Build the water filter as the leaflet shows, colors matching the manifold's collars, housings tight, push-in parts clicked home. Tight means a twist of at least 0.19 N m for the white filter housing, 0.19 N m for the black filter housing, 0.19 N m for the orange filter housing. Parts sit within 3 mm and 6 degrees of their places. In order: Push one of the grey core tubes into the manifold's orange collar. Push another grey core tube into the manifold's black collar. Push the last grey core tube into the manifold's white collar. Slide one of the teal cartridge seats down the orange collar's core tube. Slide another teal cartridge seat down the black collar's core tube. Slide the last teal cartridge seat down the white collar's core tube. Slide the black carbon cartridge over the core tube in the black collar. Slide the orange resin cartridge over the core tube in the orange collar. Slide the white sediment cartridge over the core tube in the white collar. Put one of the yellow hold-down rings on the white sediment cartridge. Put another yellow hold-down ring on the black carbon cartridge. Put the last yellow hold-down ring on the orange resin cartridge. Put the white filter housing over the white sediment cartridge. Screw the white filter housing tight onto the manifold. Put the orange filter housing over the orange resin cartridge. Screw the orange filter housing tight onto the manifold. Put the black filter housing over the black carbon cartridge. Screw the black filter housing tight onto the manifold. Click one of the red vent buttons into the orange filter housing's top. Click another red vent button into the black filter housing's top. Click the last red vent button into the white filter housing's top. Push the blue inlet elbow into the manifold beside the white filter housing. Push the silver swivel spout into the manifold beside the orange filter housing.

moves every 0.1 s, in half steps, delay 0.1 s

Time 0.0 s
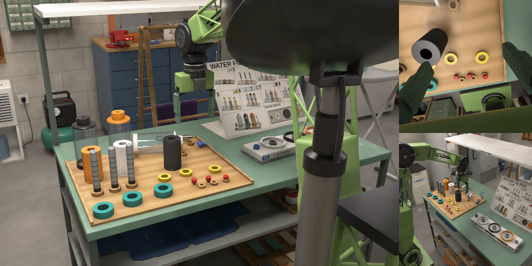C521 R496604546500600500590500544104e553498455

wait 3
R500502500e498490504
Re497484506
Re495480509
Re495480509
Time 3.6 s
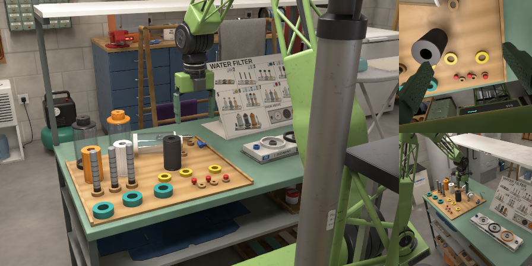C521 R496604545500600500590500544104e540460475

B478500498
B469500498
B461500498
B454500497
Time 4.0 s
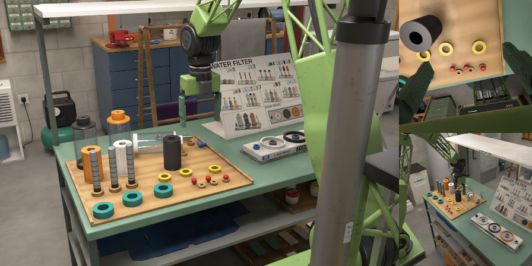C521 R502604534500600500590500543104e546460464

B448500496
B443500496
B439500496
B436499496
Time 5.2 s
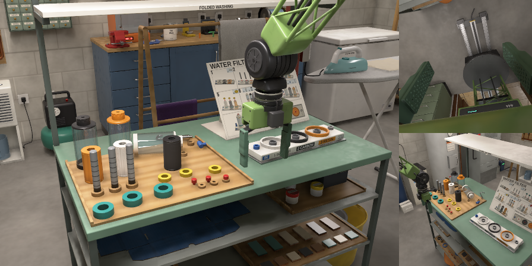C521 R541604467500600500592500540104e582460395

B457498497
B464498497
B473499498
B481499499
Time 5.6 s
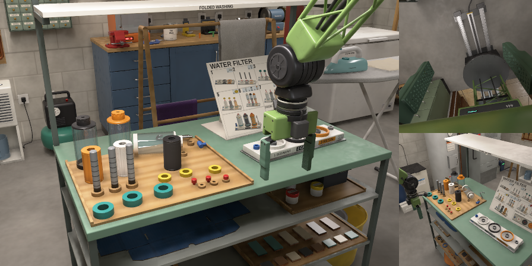C521 R549604454500600500592500539104e588460383

B490499500
hold
hold
hold
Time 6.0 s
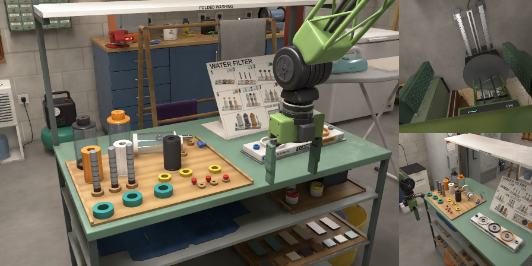C521 R550604451500600500592500539104e591460379

hold
hold
hold
R477500512500494500460
R453500527500488500460
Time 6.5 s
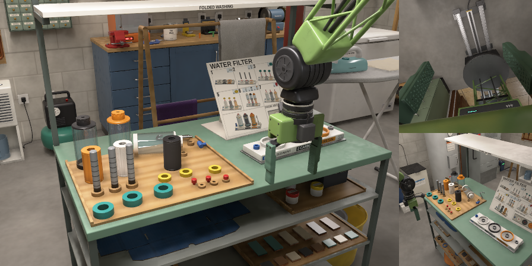C521 R550604451500600500592500540104e591460379

R426502542500484500460
R413500550500480500460
R405500552500478500460
R405502552500478500500
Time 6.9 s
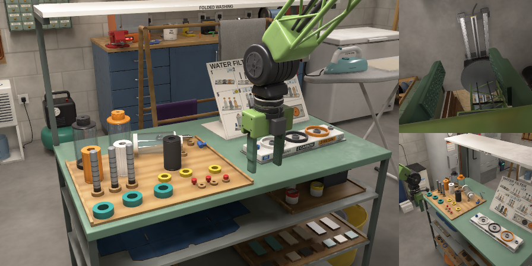C521 R531604462500600500585500553050e579466388

R405500554500476502500
R405502554500476502500
R407500554500478500500
R405500552502478500500
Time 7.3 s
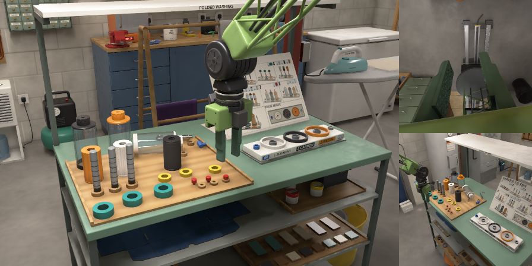C521 R513604472500600499576500565038e570472395

R405502554502478502500
R405502552500478502500
R405502554500476502500
R405500554500476500500
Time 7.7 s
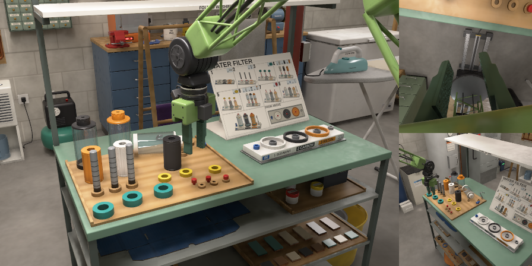C521 R493604483500600499564500577038e557482405

R405500554502478500500
R405502554502478502500
R407500552500478502500
R405500554500478502500
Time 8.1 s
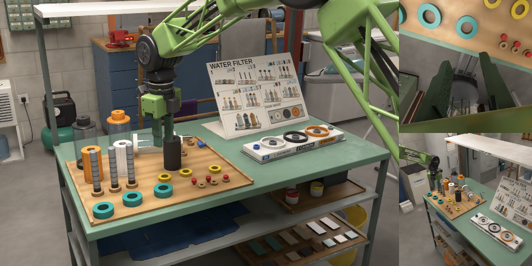C521 R473604495500600500550500587038e544494414

R405504554500478500500
R413506552502478500500
R434518537502484502500
R458524523500490502500
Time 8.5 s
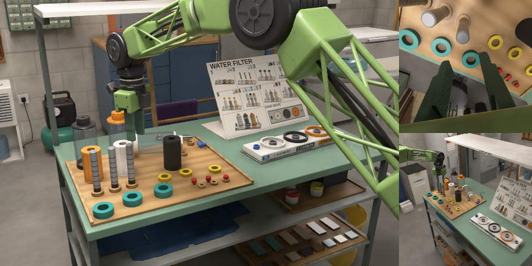C521 R454605506501600500535500594038e531511423

R481518512
hold
hold
hold
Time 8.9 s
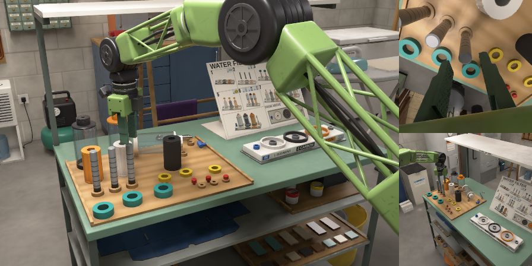C521 R450608508500600500533500595038e526517426

R500524500
R500548500
R500566500
R500568500
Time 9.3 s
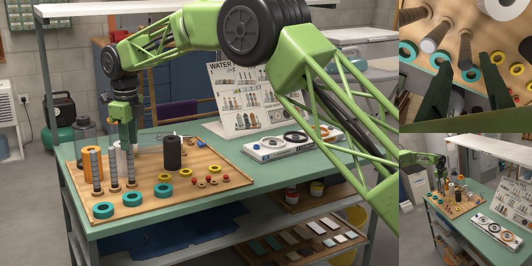C521 R450614508500600500533500595038e526518427

R500566500
R500562500
R500548500
R500534500
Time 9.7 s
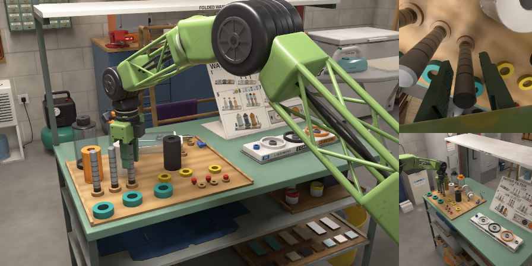C521 R450629508500600500533500595038e523523430

R500518500
hold
hold
R500500500502500500462
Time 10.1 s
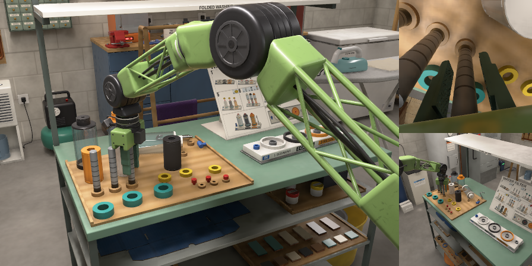C521 R450631508500600500533500595038e523524430

hold
R500500500500500500500
hold
hold
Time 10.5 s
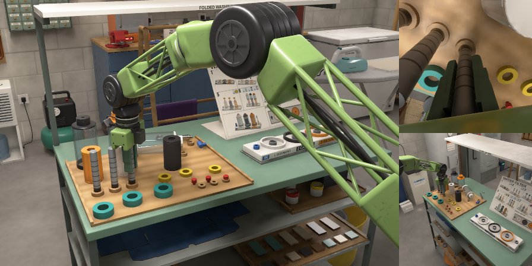C521 R450631508500600500533500595019e523524430

hold
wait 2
R500482500
R506464503
R536454514500508500500
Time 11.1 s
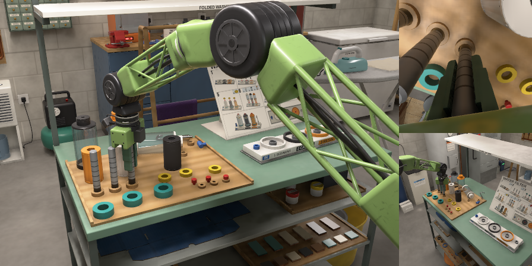C521 R450628508500600500533500595019e524523429

R570458531500516500500
R593464538500520500500
R601470542500522500500
R603474543500522500500
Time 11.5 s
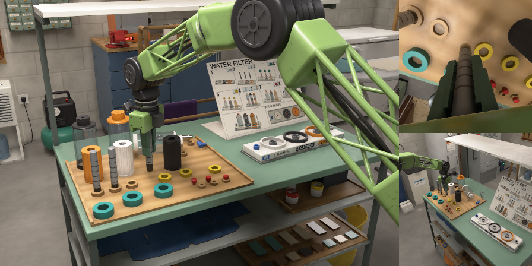C521 R465621514500600500543500590019e532517431

R605474545500522500500
R605476545500524498500
R605476545500524498500
R603474543500522500500
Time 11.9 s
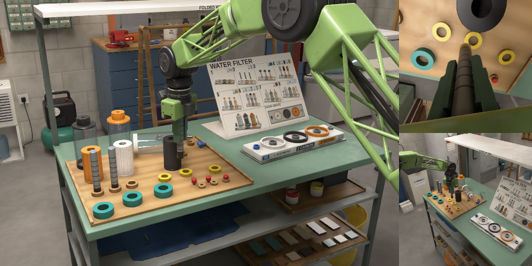C521 R488615524500600500558500581019e546510434

R605474543500522500500
R605474543500524500500
R603476545500524500500
R603476545500522498500
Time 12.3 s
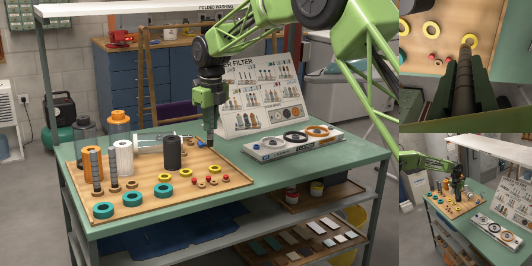C521 R513609535499600500573500568019e562504438

R605474543500522498500
R605474543500522500500
R605474545500522500500
R604478547500524500500
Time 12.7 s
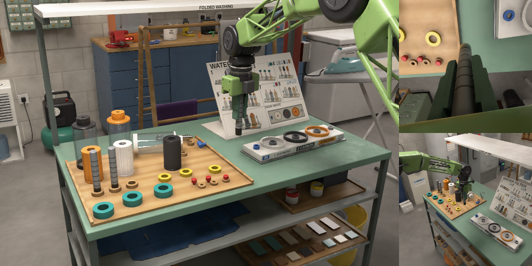C521 R535604544500600500583500556019e575502442

R604482547500524500500
R604488549500524500500
R602494553500524498500
R599502558500524498500
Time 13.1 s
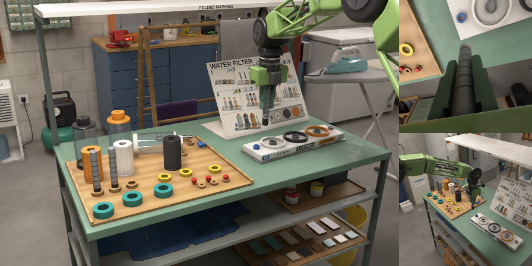C521 R555601553499600500591501542019e584503446

R597508562500524500500
R595518564500524500500
R594524566502524500500
R588530567502522500500
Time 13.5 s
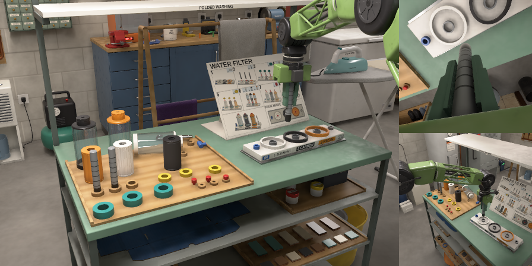C521 R578604568500600500597500522019e597513458

R586534569500522500500
R584540572500524498500
R584540572502524498500
R582540570502522500500
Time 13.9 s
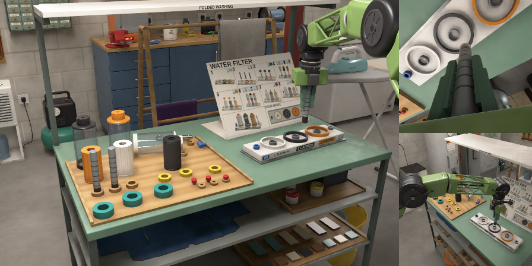C521 R596612583500600500600500505019e607528470

R577542566500520500500
R557544548500516500500
R533542531502510500500
R513522513
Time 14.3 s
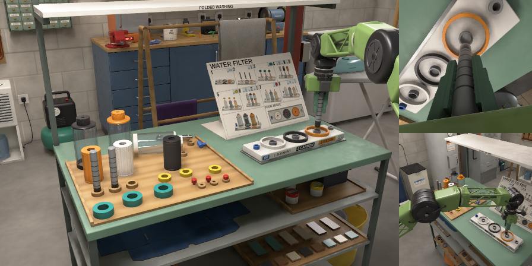C521 R608620594500600499600500494019e613541479

R504510504
hold
hold
hold
R498502502
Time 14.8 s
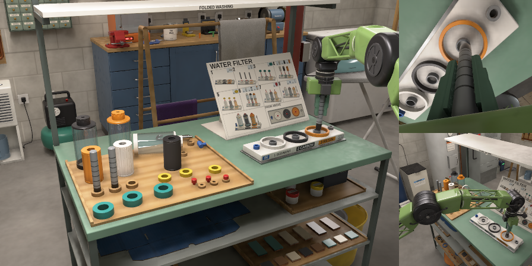C521 R609622595500600500600500493019e614544480

R496504504
R496508502
R498510500
R500510500
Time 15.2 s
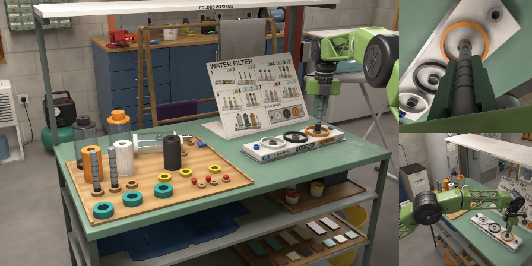C521 R609623595500600500600500493019e614545480

R500512500
R500516500
R500520500
R500522500
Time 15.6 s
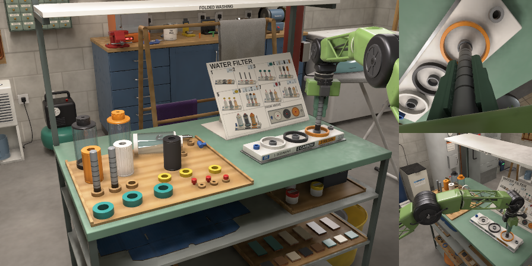C521 R609625595500600501600500493019e614545481

R500510500
R500498500
hold
hold
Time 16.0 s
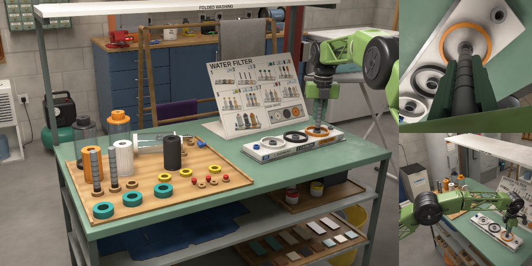C521 R608626595500600500600500493019e614546481

hold
hold
hold
R502494500
R502490500
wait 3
R500494500500500500510
R500498500500500500513
hold
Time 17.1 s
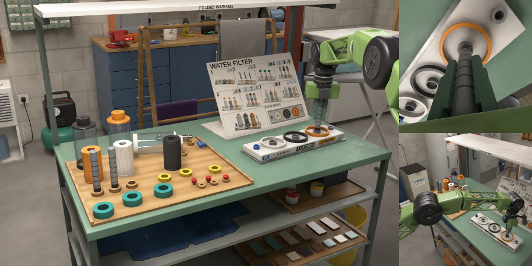C521 R608626595500600500600500493021e614546481

hold
hold
R500496500
R500476500
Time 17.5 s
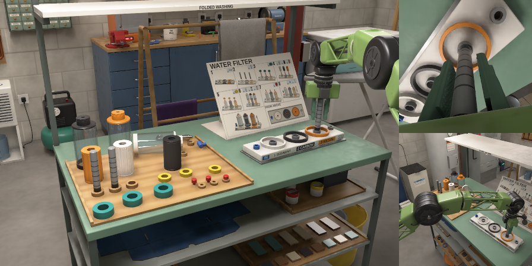C521 R609626595500600500600500493032e614546481

R500454500
R500436500
R500428500
R500426500
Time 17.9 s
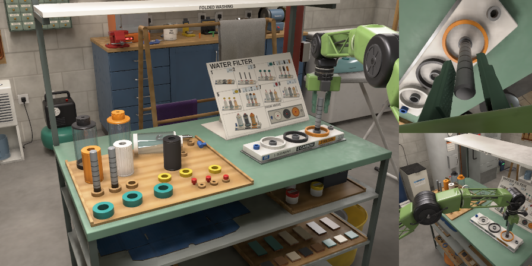C521 R609615595500600500600500493032e614544480

R496428498500502500506
R475444489500504500500
R447460475500506500500
R424482466500508500500
